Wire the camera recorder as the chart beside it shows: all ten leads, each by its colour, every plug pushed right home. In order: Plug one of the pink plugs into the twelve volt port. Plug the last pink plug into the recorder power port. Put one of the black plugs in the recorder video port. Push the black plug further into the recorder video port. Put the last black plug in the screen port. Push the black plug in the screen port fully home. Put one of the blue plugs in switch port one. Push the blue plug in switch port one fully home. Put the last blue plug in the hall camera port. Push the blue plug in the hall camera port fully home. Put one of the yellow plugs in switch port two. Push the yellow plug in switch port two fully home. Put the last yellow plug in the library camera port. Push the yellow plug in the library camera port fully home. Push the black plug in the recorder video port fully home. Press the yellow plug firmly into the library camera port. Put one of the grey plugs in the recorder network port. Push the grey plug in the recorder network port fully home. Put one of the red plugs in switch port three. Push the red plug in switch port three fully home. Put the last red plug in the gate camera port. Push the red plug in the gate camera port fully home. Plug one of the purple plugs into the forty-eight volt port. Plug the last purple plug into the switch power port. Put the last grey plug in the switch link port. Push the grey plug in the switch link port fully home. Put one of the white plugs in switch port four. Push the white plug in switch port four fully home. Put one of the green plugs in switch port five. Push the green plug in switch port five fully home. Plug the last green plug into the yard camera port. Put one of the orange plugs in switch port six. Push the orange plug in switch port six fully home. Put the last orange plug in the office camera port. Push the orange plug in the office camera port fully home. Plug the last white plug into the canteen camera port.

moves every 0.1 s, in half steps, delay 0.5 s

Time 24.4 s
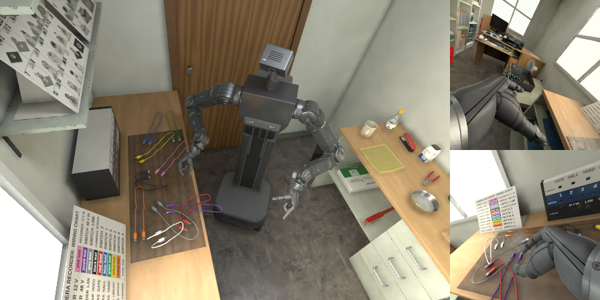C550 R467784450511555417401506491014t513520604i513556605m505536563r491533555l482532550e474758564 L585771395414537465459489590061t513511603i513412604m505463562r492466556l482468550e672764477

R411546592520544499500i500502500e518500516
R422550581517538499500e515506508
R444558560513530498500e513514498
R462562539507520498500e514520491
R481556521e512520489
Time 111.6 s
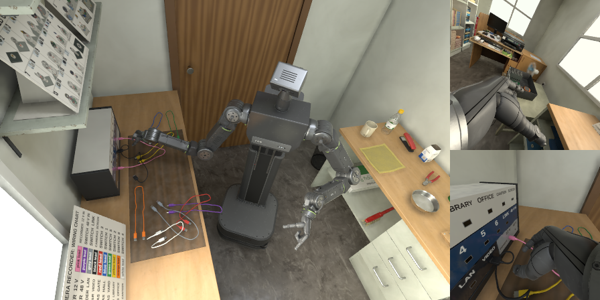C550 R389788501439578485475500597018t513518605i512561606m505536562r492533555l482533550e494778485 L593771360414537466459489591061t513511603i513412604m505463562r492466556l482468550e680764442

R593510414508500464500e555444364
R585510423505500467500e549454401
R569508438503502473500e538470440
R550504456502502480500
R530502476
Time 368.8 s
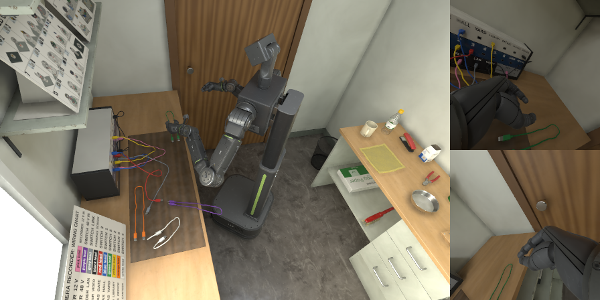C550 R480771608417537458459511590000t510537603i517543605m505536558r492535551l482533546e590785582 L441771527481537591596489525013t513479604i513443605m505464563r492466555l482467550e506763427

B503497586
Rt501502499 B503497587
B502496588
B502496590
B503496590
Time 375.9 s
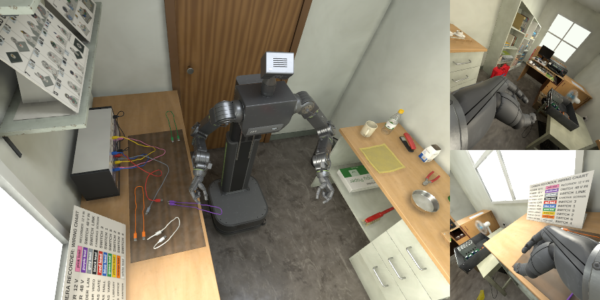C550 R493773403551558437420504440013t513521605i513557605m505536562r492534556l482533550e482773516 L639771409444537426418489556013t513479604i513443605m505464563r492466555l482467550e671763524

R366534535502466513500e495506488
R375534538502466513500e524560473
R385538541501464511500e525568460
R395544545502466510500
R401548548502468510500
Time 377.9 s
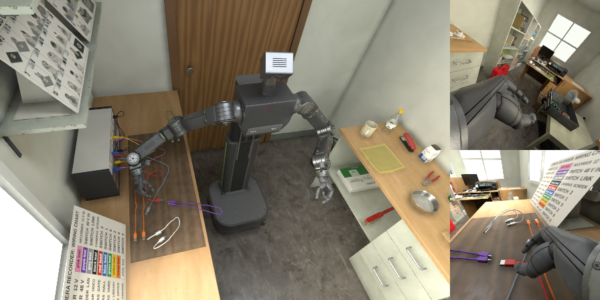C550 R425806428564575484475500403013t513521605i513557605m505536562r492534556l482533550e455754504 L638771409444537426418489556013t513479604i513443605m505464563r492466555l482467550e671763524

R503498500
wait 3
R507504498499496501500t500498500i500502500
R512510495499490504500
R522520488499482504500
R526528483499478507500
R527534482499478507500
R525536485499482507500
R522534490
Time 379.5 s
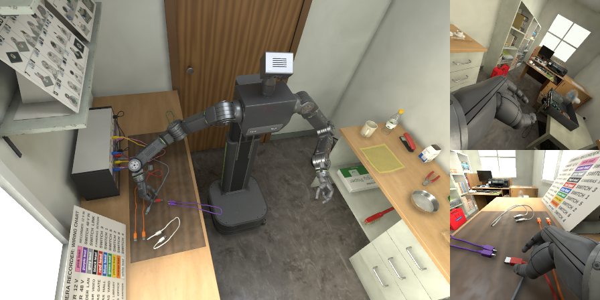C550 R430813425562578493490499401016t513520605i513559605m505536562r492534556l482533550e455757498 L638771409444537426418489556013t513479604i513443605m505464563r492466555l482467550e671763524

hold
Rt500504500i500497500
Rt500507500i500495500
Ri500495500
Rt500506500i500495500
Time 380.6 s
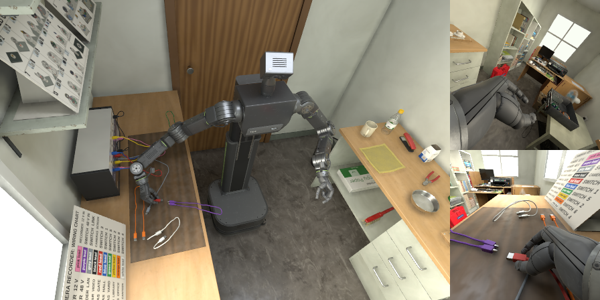C550 R432817425562578493490499400005t513527605i513553606m505536562r492534556l482533550e457758497 L638771409444537426418489556013t513479604i513443605m505464563r492466555l482467550e671763524

Rl501500498
Rm500500497r500500498l501501498
Ri502488496m500500497r500500498
Rr500500498l500500498
Rm500500497r500500498l500500498
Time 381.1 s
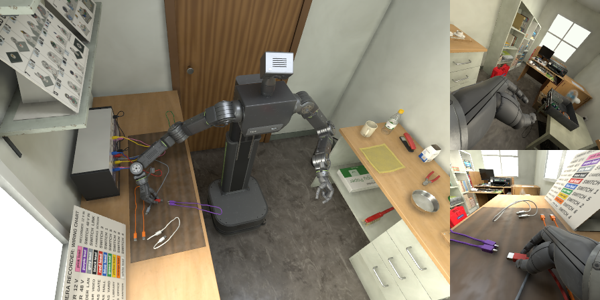C550 R432817425562578493490499400002t513529605i513551605m506536561r492534554l482533549e457758497 L638771409444537426418489556013t513479604i513443605m505464563r492466555l482467550e671763524

hold
Rm500500497r500500498l500500498
R500496503500502500500t502518493i503482492
R500490503500508500500t503524490i504477489m500501498r500501498l500501499
R502480504500518500500t503524489i504477489l500501499
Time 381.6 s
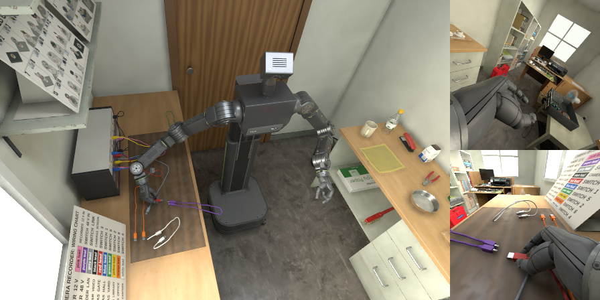C550 R432817425562578493490499400002t513529604i513551605m506537557r492534551l482534546e457758497 L638771409444537426418489556013t513479604i513443605m505464563r492466555l482467550e671763524

R502470504499528499500
R503460506499538499500r499501499
R500454506499546499500
R500452506499550499500
R497454506497552500500e521484575
R496458504497552500500e518478570
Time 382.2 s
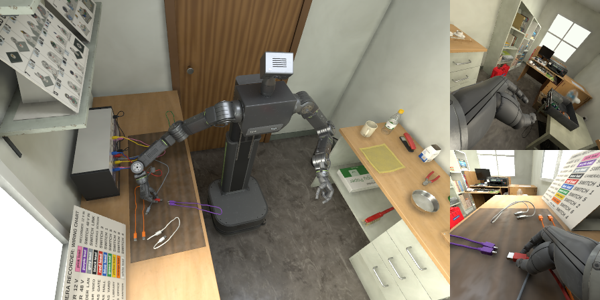C550 R432815425561579490485499401002t513530604i514550605m506537553r492535548l482535543e457758499 L638771409444537426418489556013t513479604i513443605m505464563r492466555l482467550e671763524

R493462505499552499500
R493464505499552499500e517482553
R494464503499552499500t505524490i503477489r500501499e531502544
R494464503497552500500e547526532
R494464503497552500500e555540523
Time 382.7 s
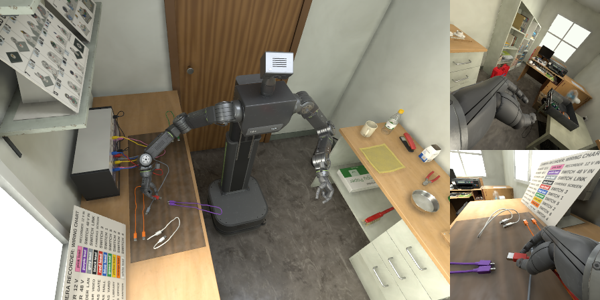C550 R431806425554579469451498413001t512530604i514550605m506538553r491535547l482535543e462756516 L638771409444537426418489556013t513479604i513443605m505464563r492466555l482467550e671763524

R493464502497552500500
R493466502499554499500
R493466502499554499500
R493466502499554499500
R492466503499554501500e558554474
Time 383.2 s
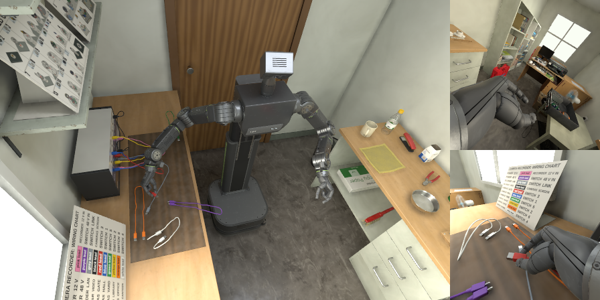C550 R429799425539578452424498435002t513530604i514550605m506538553r491536547l482535543e468757525 L638771409444537426418489556013t513479604i513443605m505464563r492466555l482467550e671763524

R490468505499554501500
R489470509499554501500
R488472511499552499500
R485474514499552499500
R484476515500552500500
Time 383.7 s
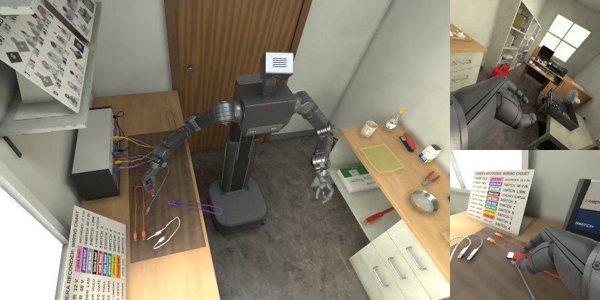C550 R427792425520577440406498467002t513530604i514550605m506538553r491536547l482535543e480767523 L638771409444537426418489556013t513479604i513443605m505464563r492466555l482467550e671763524

R482478517500552500500
R482478517501552499500
R482480517501552499500e521524438
R481480515501554499500e514520437
R481480515500554500500e513518431
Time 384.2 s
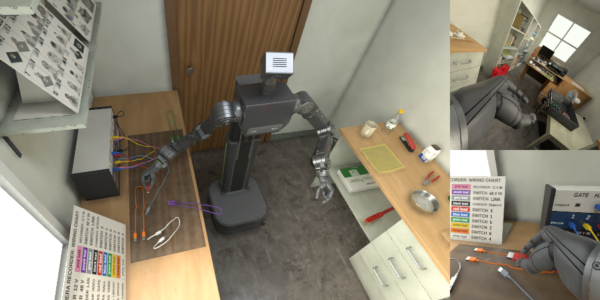C550 R424786427497577436400498502002t513530605i514550605m506538553r491536547l482535543e489777514 L638771409444537426418489556013t513479604i513443605m505464563r492466555l482467550e671763524

R479478514500552500500e540526393
R481476515500552500500e567528353
R482478514500552500500e579518329
R482480517501552499500e569502334
R480480522501552499500e552486350
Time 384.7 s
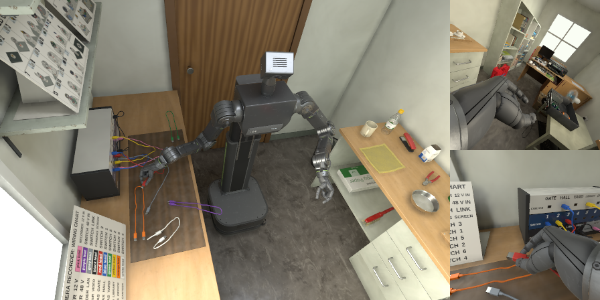C550 R420782430477577440406499535002t513530605i514550605m506538553r491536547l482535543e493781505 L638771409444537426418489556013t513479604i513443605m505464563r492466555l482467550e671763524

R473478533501554499500e534474364
R467478543501554499500e520464373
R463476550501554499500e508456381
R460474556501552499500e495448386
R459474557501550499500e485444397
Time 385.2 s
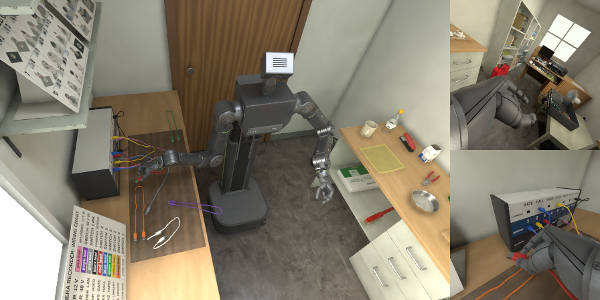C550 R414777434455576453427499568002t514530605i514550605m506538553r491536547l482535543e506785473 L638771409444537426418489556013t513479604i513443605m505464563r492466555l482467550e671763524

R456476558500548500500e473444411
R453484552500540500500e464446427
R449492548500532500500e459452441
R447500541501520499500e458456454
R447506535e460460464
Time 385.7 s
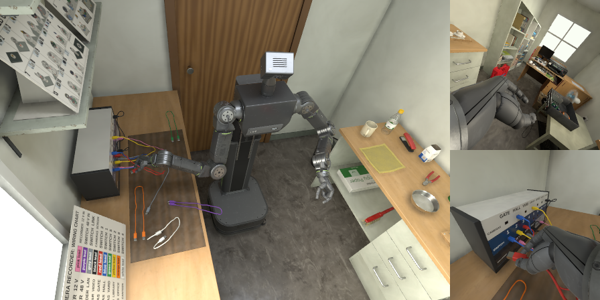C550 R407772445442576472456500590002t514530605i514550605m506538553r491536547l482535543e508776450 L638771409444537426418489556013t513479604i513443605m505464563r492466555l482467550e671763524

R452508529e466466472
R461508522e473474479
R474506514e482482487
Re491490492
hold
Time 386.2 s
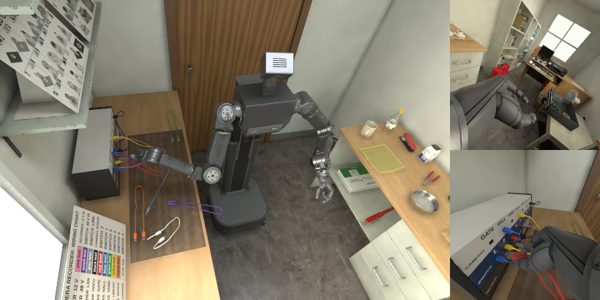C550 R397771454438577485476500597002t514530605i514550605m506538553r491536547l482535543e500767438 L638771409444537426418489556013t513479604i513443605m505464563r492466555l482467550e671763524

hold
hold
hold
hold
hold
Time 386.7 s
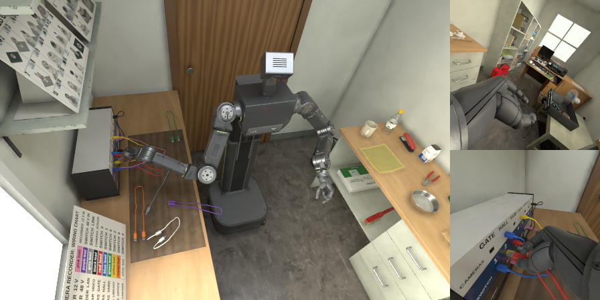C550 R392772457438577485476499597002t514530605i514550605m506538553r491536547l482535543e497763435 L638771409444537426418489556013t513479604i513443605m505464563r492466555l482467550e671763524

R494498500499502501500
R486500498497502500500
R476500494494504500500
R468500490493504499500
R466498490494504500500
R470498492494502500500
R477498496
R486498498
hold
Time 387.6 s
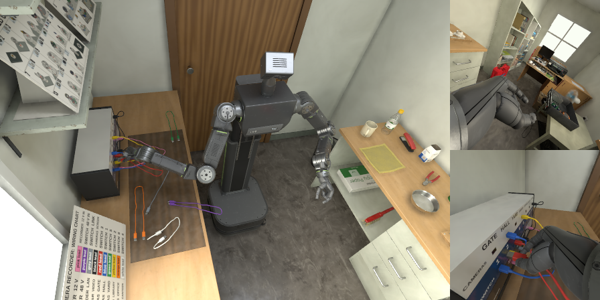C550 R390772456437576485477500597002t514530605i514550605m506538553r491536547l482535543e495762435 L638771409444537426418489556013t513479604i513443605m505464563r492466555l482467550e671763524

hold
hold
hold
hold
hold
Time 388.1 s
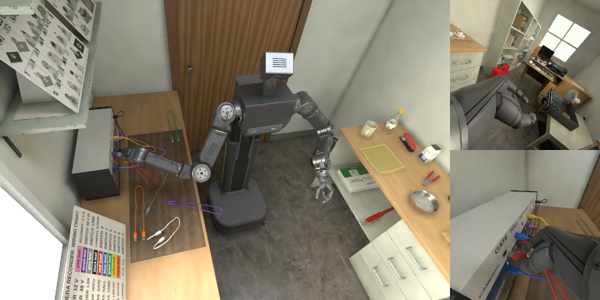C550 R384772454437576483479504598002t514530605i514550605m506538553r491536547l482535543e490760435 L638771409444537426418489556013t513479604i513443605m505464563r492466555l482467550e671763524

hold
R499500501500502497500
R496500502503504494500
R494500500
R493498499
R492498500
R492498500
R493498499
hold
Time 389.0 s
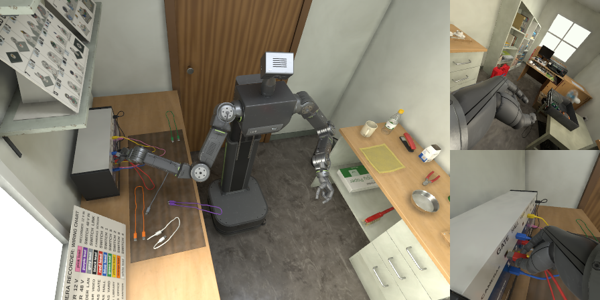C550 R383772454439577485480503598002t514530605i514550605m506538553r491536547l482535543e488759435 L638771409444537426418489556013t513479604i513443605m505464563r492466555l482467550e671763524

R496500499
hold
hold
R497500500
hold
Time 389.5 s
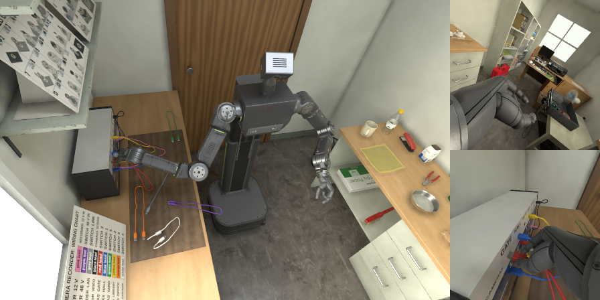C550 R382772454439578485480503598002t514530605i514550605m506538553r491536547l482535543e487758435 L638771409444537426418489556013t513479604i513443605m505464563r492466555l482467550e671763524

hold
R494502500t505531483i506471484
R489502501t505532482i506470483
R486504498
R486504495t505532482i507469482
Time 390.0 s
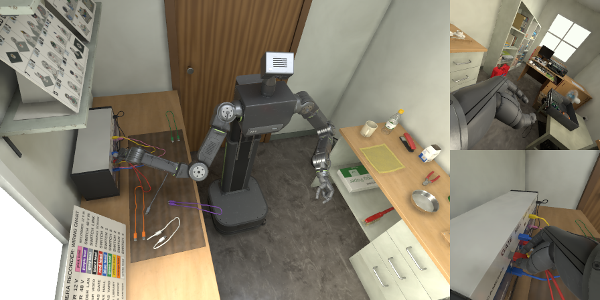C550 R382772454439578485481503598002t514530605i513550605m506538553r491536547l482535543e486758435 L638771409444537426418489556013t513479604i513443605m505464563r492466555l482467550e671763524

hold
R491502498
hold
hold
hold
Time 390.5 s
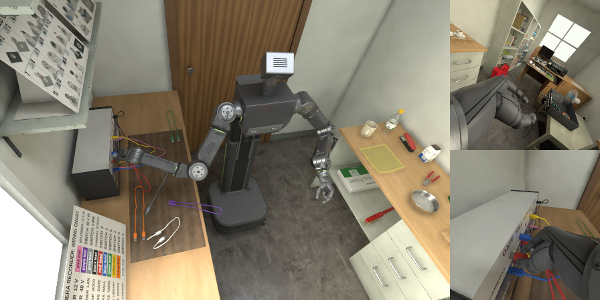C550 R381772454439578485481503598001t513531604i513551605m506538553r491536547l482535543e486758435 L639771409444537426418489556013t513479604i513443605m505464563r492466555l482467550e671763524

R497502500t505527486i506473486
R501500501t504519492i504481492
Rt501507498i501493498
Rt499500500i499500500
R499500501t499499500i499501500
Rt500498500i500501500
Ri500501499
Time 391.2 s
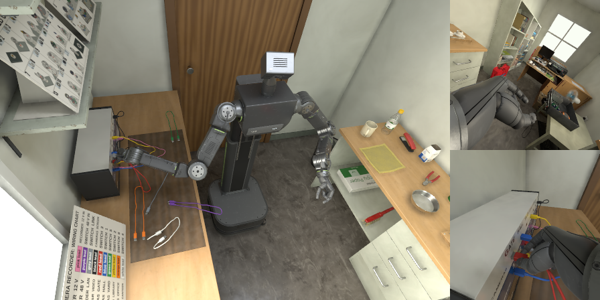C550 R381772453439578486481503598001t513531604i513551605m506538553r491536547l482535543e485758435 L639771409444537426418489556013t513479604i513443605m505464563r492466555l482467550e671763524

Rt500493500i499505500m500500501r500499501l500500501
Ri499506500m500499505l500499503
Ri500504500m500500505r500500504
Ri500499500m500500505r500499503l501498504
R503498503i500498500m500500505r500499506l500500503
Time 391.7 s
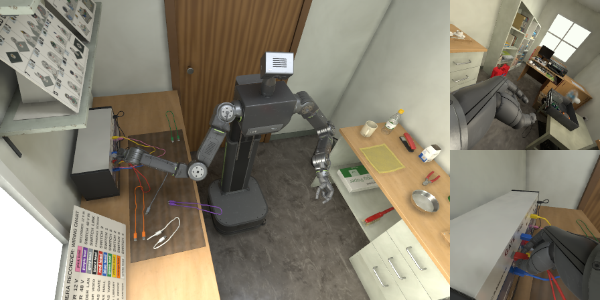C550 R381772453439578485480503598005t512529604i513554606m506538553r491536547l482535543e485758435 L638771409444537426418489556013t513479604i513443605m505464563r492466555l482467550e671763524

R510498507m500500502
R519498509m499500502r500500504l500500501
R526500513m499500502l500500501
R528502511r500500501
R520502510m500500501
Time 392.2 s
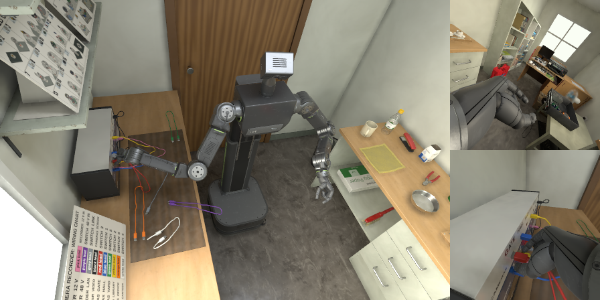C550 R380772453439578485480503598013t512522604i513558605m506537559r492535551l482533547e485758435 L638771409444537426418489556013t513479604i513443605m505464563r492466555l482467550e671763524

Rl501500501
hold
R501500501t500503500i500497500l501499501
Rt500505500i500495500
Ri500495500
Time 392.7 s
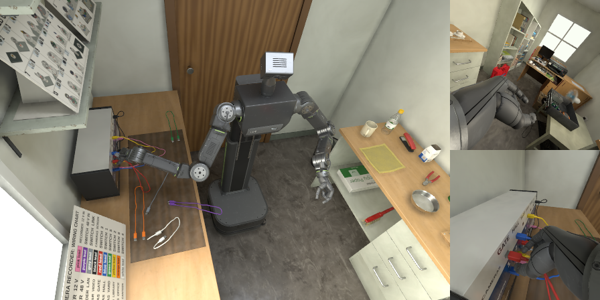C550 R384772455439578485480503598013t512522604i513557605m505537562r492534555l481534549e488759435 L638771409444537426418489556013t513479604i513443605m505464563r492466555l482467550e671763524

Rt500505500i500494500
Rt500504500i500494500
Rt500504500i501494500
Rt500504500i501494500
Rt500504500i501494499
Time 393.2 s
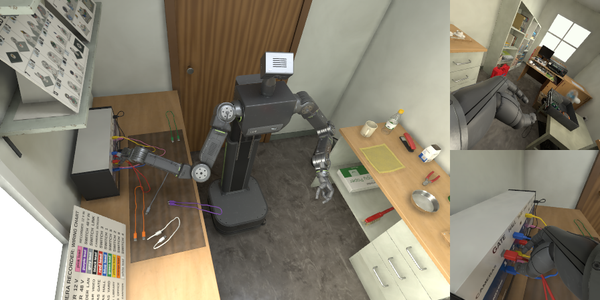C550 R385773455439578485480503598008t512525604i513554606m505537562r492534555l482533550e490759434 L638771409444537426418489556013t513479604i513443605m505464563r492466555l482467550e671763524

Rt500505500i501494499
R497500500t500505500i501494499
R493500496t500506500i501494498
R487500494t500507499i501493498
R487500491t501508499i500497499
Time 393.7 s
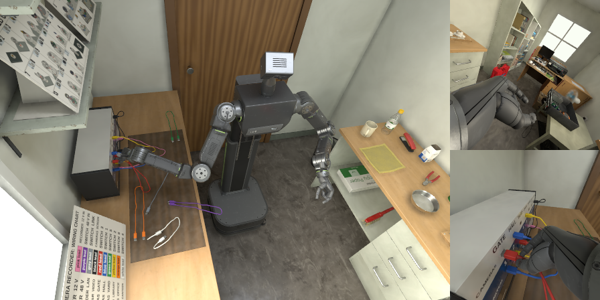C550 R385773455439578485480503598000t512531605i514546606m505537562r492534555l482533550e490759434 L638771409444537426418489556013t513479604i513443605m505464563r492466555l482467550e671763524

R484500491t503509497i502491497m500500499r500500499l500500499
R482502490t504514494i503485494m500500497r500500497l500500498
R483502492t504519493i504480491
R483502492m500500497l501500498
Rm500500497r500500498l501500498
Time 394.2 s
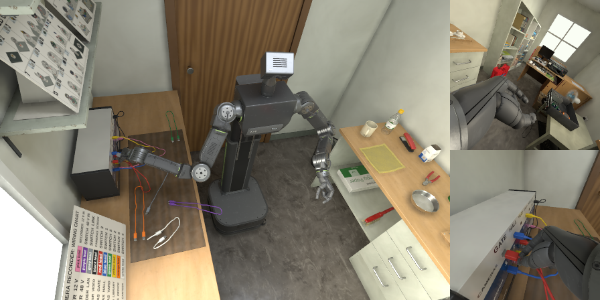C550 R385773454439578486481503598000t510535605i514545606m505537562r492534555l482533550e489759434 L639771409444537426418489556013t513479604i513443605m505464563r492466555l482467550e671763524

Rr500500498
Rm500500497r500500498l500500498
Rr500500498l500500498
Rr500500498
Rm500500498r500500498l500501498
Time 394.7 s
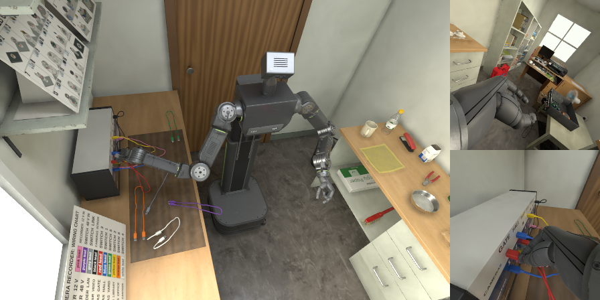C550 R384772453439578486481503598000t508539604i514541605m505537559r492534553l483533548e488758434 L639771409444537426418489556013t513479604i513443605m505464563r492466555l482467550e671763524

Rm500500498r500501498
Rm500500498
Rm500500498l500501499
Rm500500498r500501499
hold
Rm500500498
Rr499501499
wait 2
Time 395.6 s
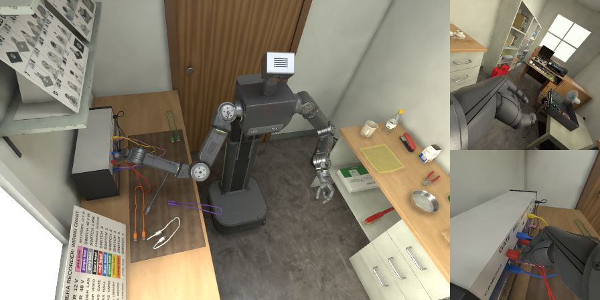C550 R384772453439578486481503598000t508539604i514541605m505539555r492535547l482535543e488758434 L639771409444537426418489556013t513479604i513443605m505464563r492466555l482467550e671763524

R492504500
R494502500
R497498500
R499494501t506516494i503484493
R500492503t506508497i502491496m500499500r500500501l500500501
R500492503t505494500i499506500m500499503r500499505l501499505
R502492504t506485501i498518502m500498507r501497506l500499504
R503494503t505484500i497520501m500500505r500499506l500499505
R509490505t503488500i499512500m500500503
R517484505m500500502r500500503l501499502
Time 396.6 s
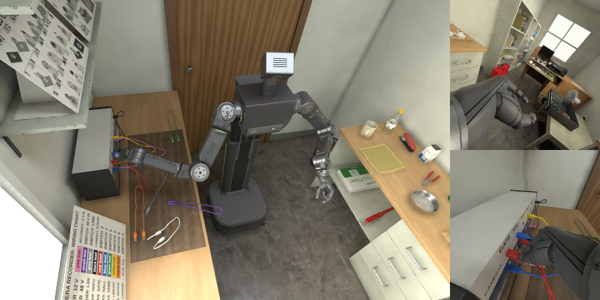C550 R384772453439578486481503598000t507539604i514541605m505539554r491536547l482535543e488758434 L638771409444537426418489556013t513479604i513443605m505464563r492466555l482467550e671763524

R532466510e523482475
R545448513i499500500l500500501e532474464
R558432517m500499501e539462454
R562422518e540452450
R555430517e533456457
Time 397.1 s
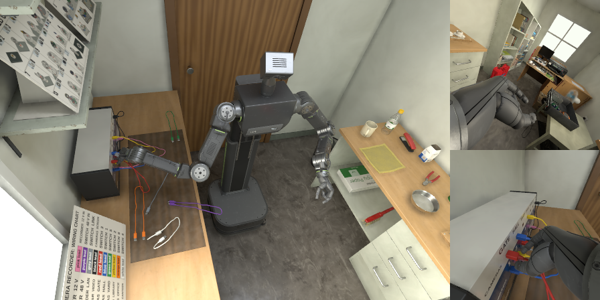C550 R384770453439578485480503598012t513523604i513557605m505538560r491534554l482533549e489758433 L638771409444537426418489556013t513479604i513443605m505464563r492466555l482467550e671763524

R543444515
R526466510
hold
hold
hold
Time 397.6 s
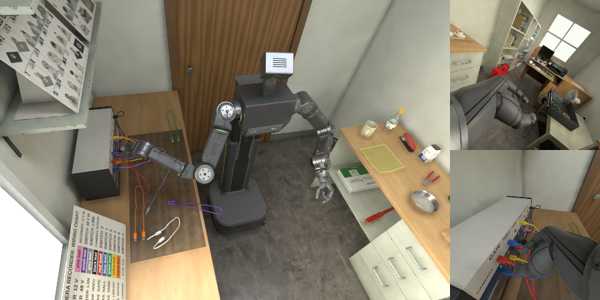C550 R393761455439578485480503598013t513521604i512557605m505537562r492533556l482533550e495753427 L638771409444537426418489556013t513479604i513443605m505464563r492466555l482467550e671763524

hold
hold
hold
B503503505
B511511518
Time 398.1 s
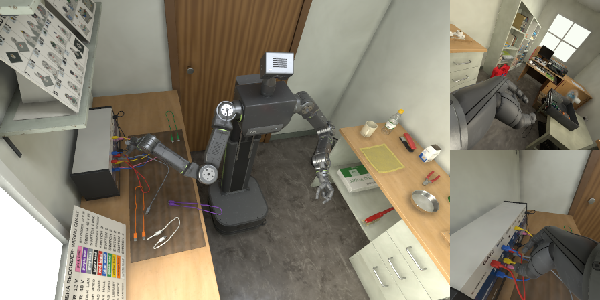C550 R398753457439578485480503598013t513521604i512557605m505536562r492533556l482533550e498749423 L638771409444537426418489556013t513479604i513443605m505464563r492466555l482467550e671763524

B522523535
B531533549
B536539557
B536539558
B531534551
B523525537
B512512519
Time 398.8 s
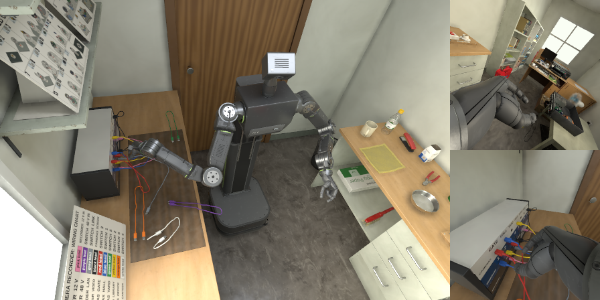C550 R405754447440578482475504597013t513521604i512557605m505536562r492534556l482533550e508749417 L647770411448538423415490552013t513479604i513443605m505464563r492466555l482467550e676763527

hold
hold
hold
hold
hold
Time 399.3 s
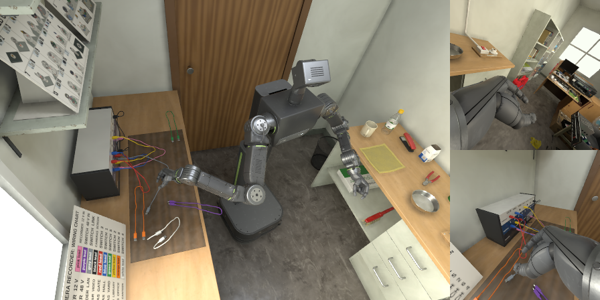C550 R448752407444577471457503590013t513521604i512557605m505536562r492534556l482533550e551749398 L693771418463537415407488535013t513479604i513443605m505464563r492466555l482467550e695763538

hold
hold
hold
hold
hold
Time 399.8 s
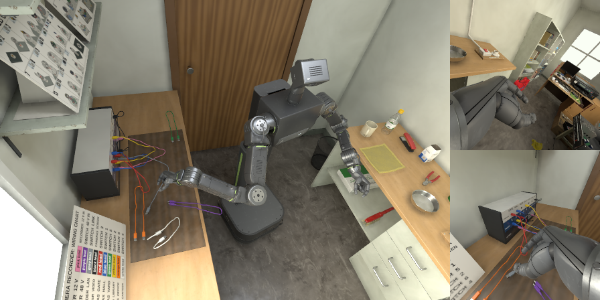C550 R447753407444578471457503590013t513521604i512557605m505536562r492534556l482533550e552749398 L691771418464537415407489535013t513479604i513443605m505464563r492466555l482467550e695763538

hold
R506510508500504500500t500502500i500498500
R512526514499508501500t500507499i501493499m500500498r500500498l501500499
R522552520500514503500t500501500i500499500m500501500r500501500l501500500
R533574527500518506500
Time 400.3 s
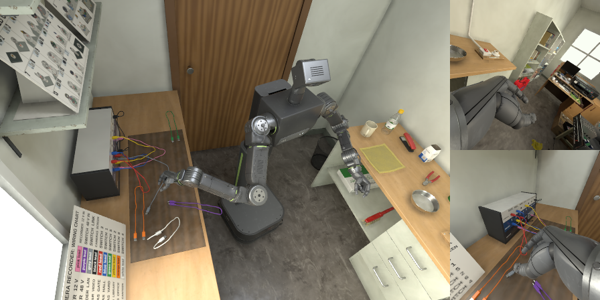C550 R447753407444578471457503590013t513521604i512557605m505536562r492534556l482533550e551749398 L691771419464537415407489535013t513479604i513443605m505464563r492466555l482467550e695763538

R543594533500524506500m500500501r500500501
R550606540500528506500
R552612544500530506500
R552616544502530507500
R552616544502530507500
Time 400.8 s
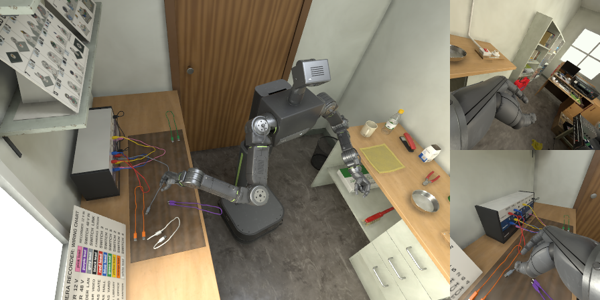C550 R449758409442577473461503592008t513525604i513554605m505537562r492534555l482533550e556752400 L691771418464537415407489535013t513479604i513443605m505464563r492466555l482467550e695763538

R552616541500530506500
R544612537502528504500
R537606531502522504500
R525596523501516501500
R515582513
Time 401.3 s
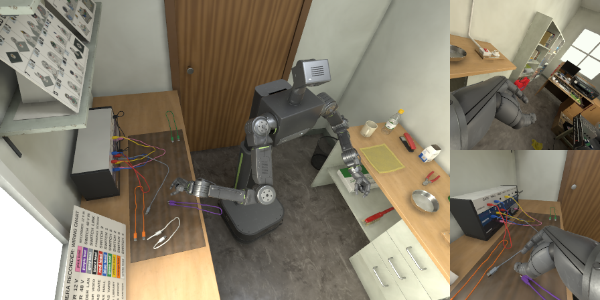C550 R459780416434574485479501598011t513523604i513556605m505537562r492534556l483533550e567762410 L692771418464537415407489535013t513479604i513443605m505464563r492466555l482467550e695763538

R506562508500506500500
R502544504500502500500
hold
hold
hold
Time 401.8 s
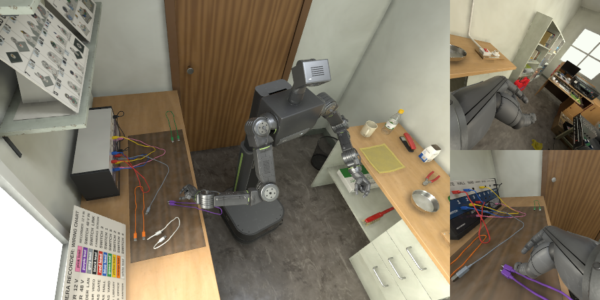C550 R466801423430572497495500600011t513523604i513556605m505537562r492534556l483533550e571768418 L692771419463537415407489535013t513479604i513443605m505464563r492466555l482467550e695763538

hold
hold
R499500501
hold
hold
